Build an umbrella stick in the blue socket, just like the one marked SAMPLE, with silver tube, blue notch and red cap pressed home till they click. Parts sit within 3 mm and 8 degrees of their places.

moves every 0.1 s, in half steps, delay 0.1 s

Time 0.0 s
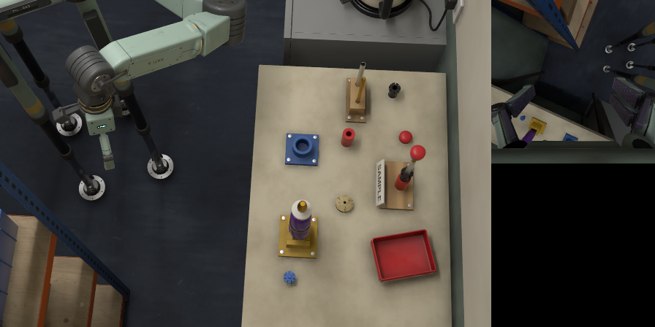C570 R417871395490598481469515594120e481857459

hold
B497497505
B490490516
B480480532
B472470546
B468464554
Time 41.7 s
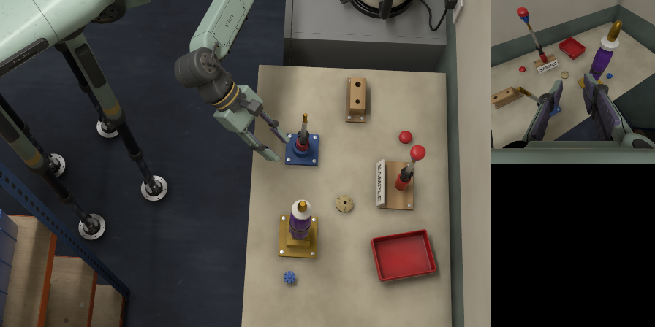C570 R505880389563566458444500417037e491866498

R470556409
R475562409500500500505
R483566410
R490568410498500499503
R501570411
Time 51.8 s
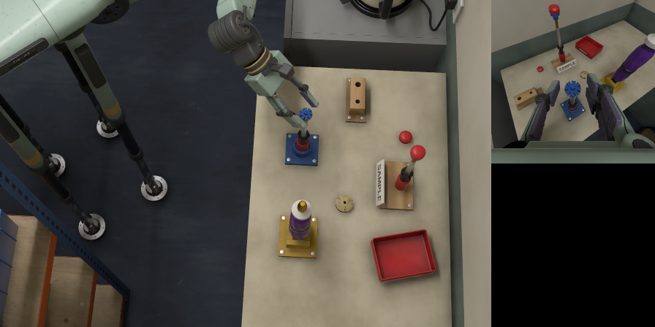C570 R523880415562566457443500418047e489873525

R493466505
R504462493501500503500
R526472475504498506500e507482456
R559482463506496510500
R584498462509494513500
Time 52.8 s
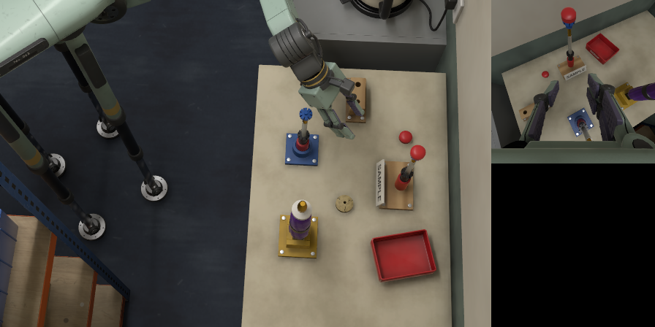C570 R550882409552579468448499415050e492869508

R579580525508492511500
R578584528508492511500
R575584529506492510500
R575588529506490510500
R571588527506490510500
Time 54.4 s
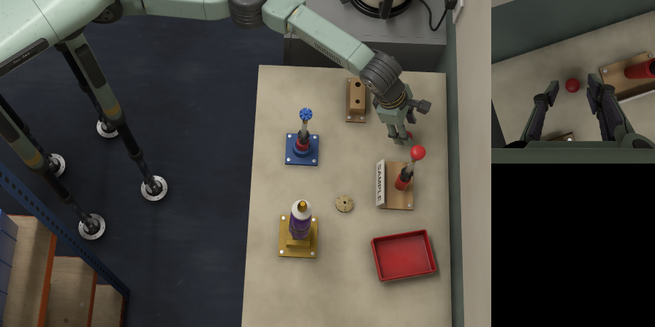C570 R587926422537591484462500408050e494885486

R505536498
R507540499
R505526498
R501514498
hold
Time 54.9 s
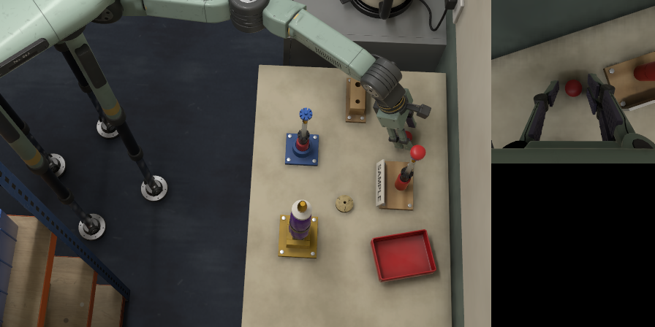C570 R589933422537591484462500408050e494889485

hold
R500500500500500500460
R500500500500500500460
R500500500500500500460
R500500500500500500460
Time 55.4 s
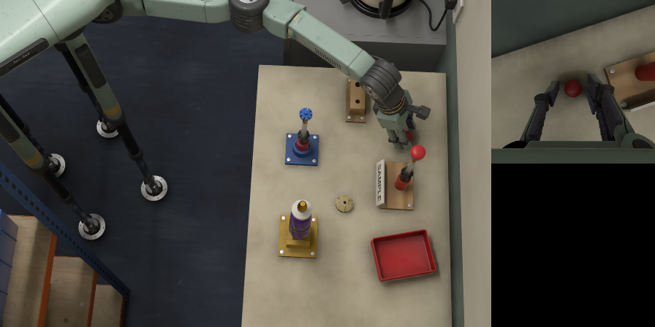C570 R588933421537591484462500408043e494889486

R500500500500500500461
hold
hold
hold
hold
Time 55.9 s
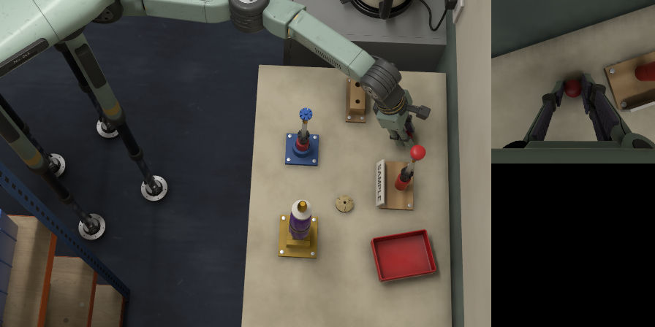C570 R588933421537591484462500408030e494889486

hold
R497484501
R493468501500502500500
R478450500
R462442499500502500500
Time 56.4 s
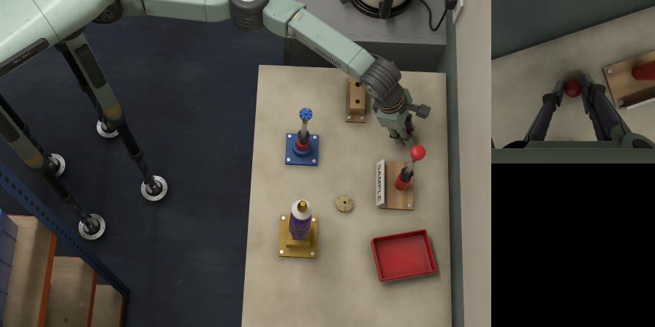C570 R588930421537591484461500408030e494888486

R451426495500504500500e501476538
R445414492
R443406489
R441402488501502503500
R446404488501504503500
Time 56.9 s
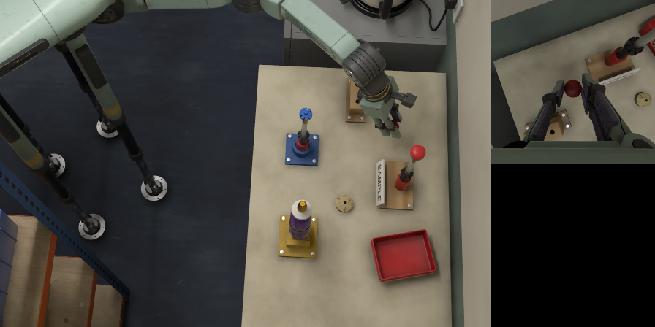C570 R576911420538591483459500409030e494880495

R446404486499504502500
R440402485500506500500
R437408486500508500500
R431414485502510501500
R424422486501510503500
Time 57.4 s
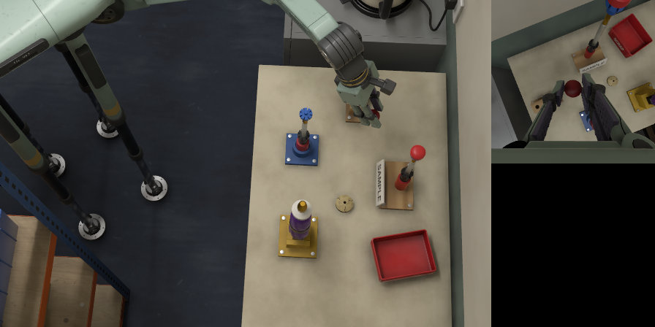C570 R559884416537591481454500411030e491865496

R412432487499512502500e494476512
R403446491499512502500e495482522
R402466495500512500500e497488528
R404484498502510501500
R423498501501508503500
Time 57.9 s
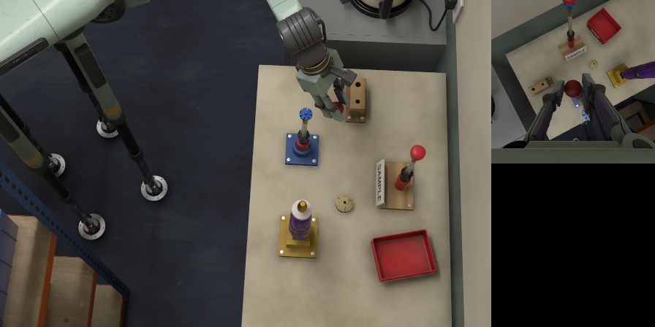C570 R538871414535591477446500416030e489860501

R443506502501506503500
R470510502
R484510501499502502500
hold
R498504499
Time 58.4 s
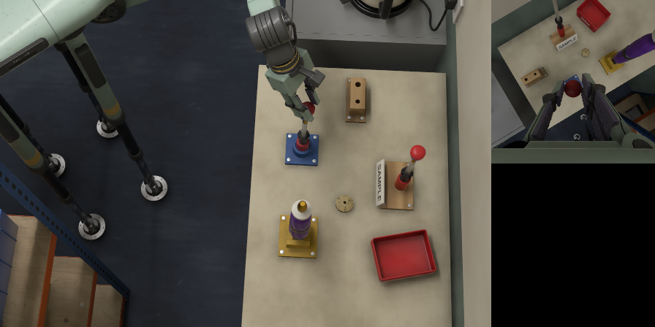C570 R525871414533591476443500418030e489861505

hold
hold
R500504500
R500510500
R500514500
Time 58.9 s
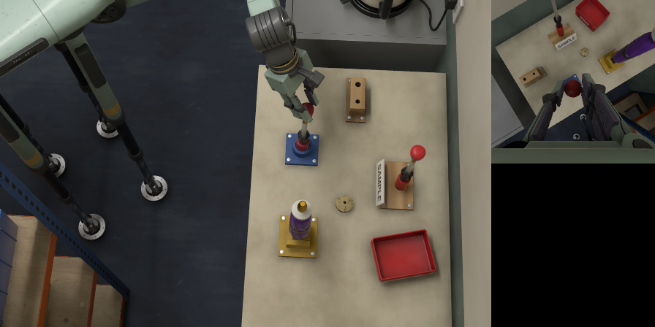C570 R525872414533591476442499418030e489862506

R500514500502500501500
R500514500
R500514500
R500510500
R500506500500500500500
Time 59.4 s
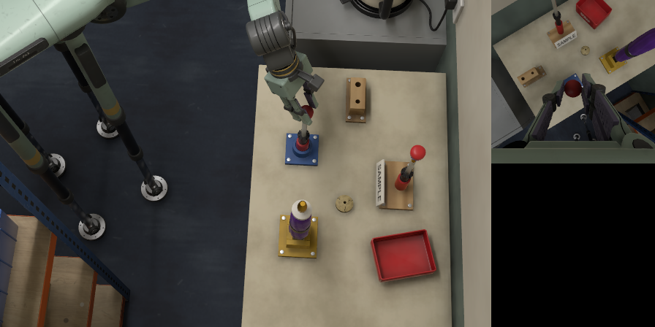C570 R525875414533591476442500418030e490863506

hold
hold
R502510501
R503514499
R503518499
R503520499
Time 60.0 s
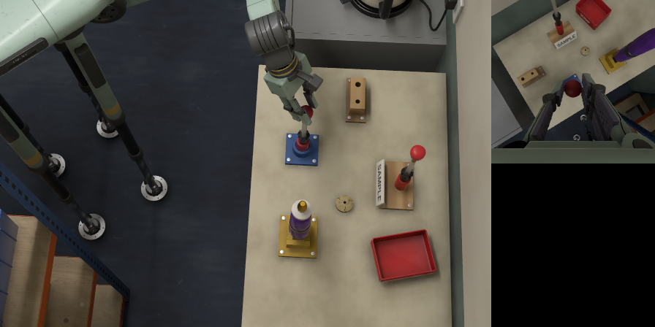C570 R525876414533591476442500418030e490863507

hold
hold
hold
R503504499
R503490499
R503478499
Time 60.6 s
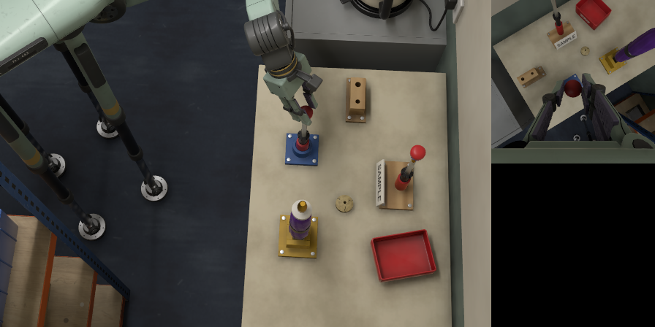C570 R524876414533591476442500418030e490863507

R499470502
R497478501
R500492500
hold
hold
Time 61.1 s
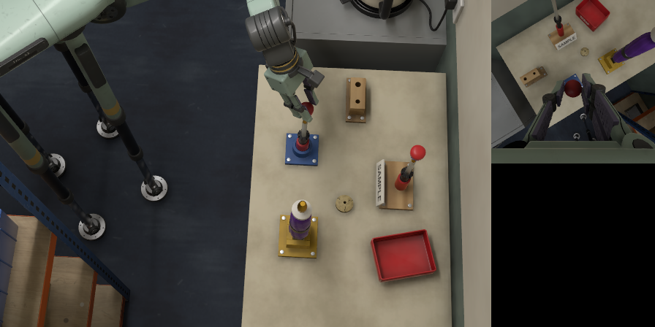C570 R525871414533592476442500418030e489860505

R500508500
R500518500
R500520500e505518503
R500518500
R500512500
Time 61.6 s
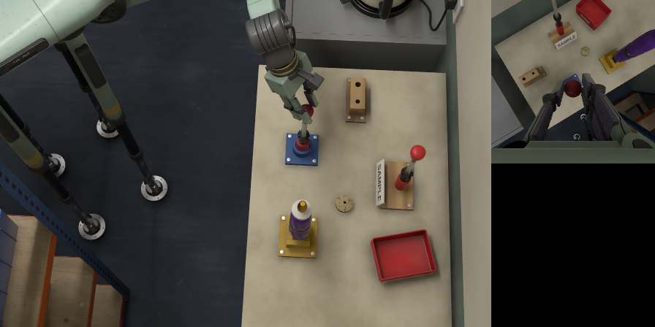C570 R525874414533591476442500418030e489862506

R500508500500500500521
hold
hold
hold
hold
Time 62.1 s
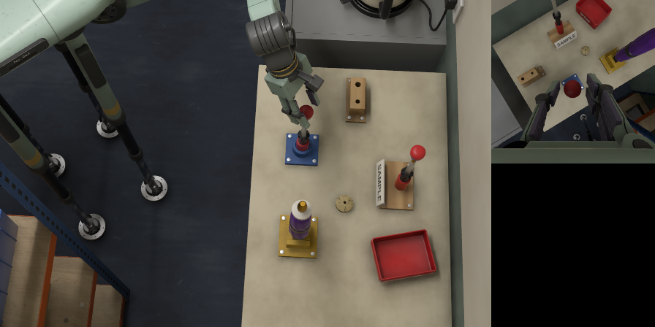C570 R525876414533591476442499418051e490864506

hold
R500498500
R499482502
R494464504499500497500
R483454512492500489500
R475456519486500479500
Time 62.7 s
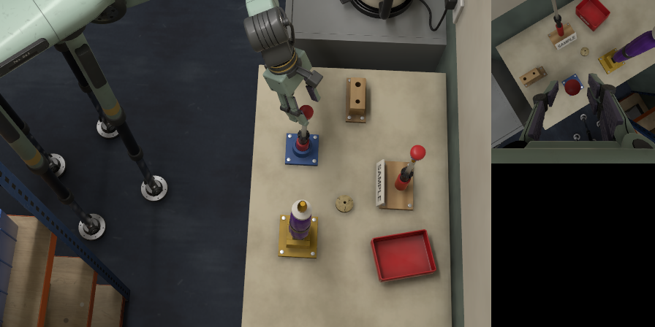C570 R524871414534591476442500418051e489862506

R467456526481500475500
R464458527481500475500
R469466522486500479500
R476476517488500483500e494506533
R486486511492500489500
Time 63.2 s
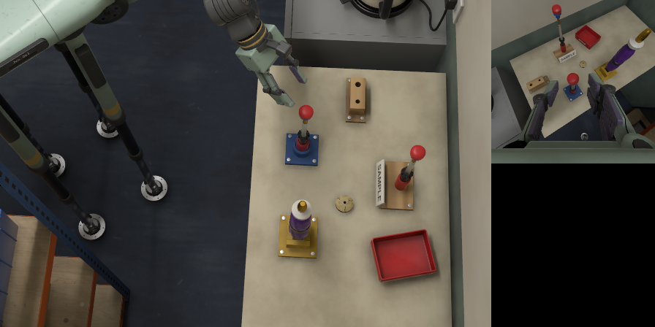C570 R516861420551578464442500418051e486860519

R492492507
R496496503498500499500
hold
hold
R500500500
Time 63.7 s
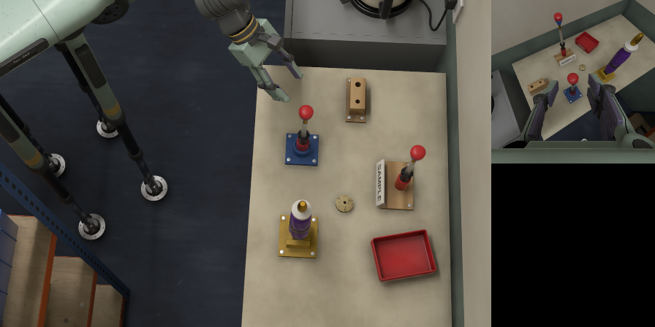C570 R514859422554574461443499418051e486861522

hold
hold
hold
hold
hold
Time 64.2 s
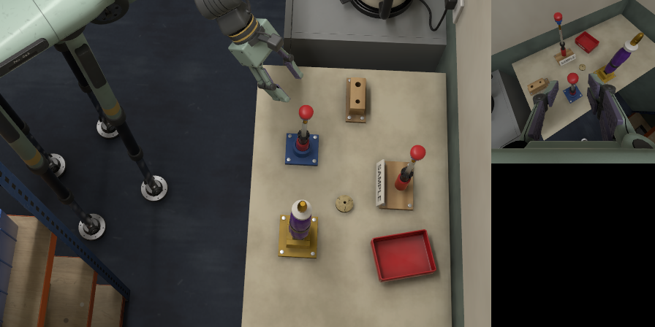C570 R514859422554575461443499418051e486861522

hold
hold
hold
hold
hold
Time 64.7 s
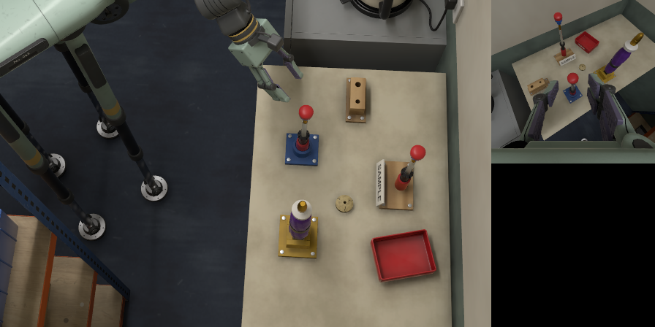C570 R514859422554575461443499418051e486861522

done
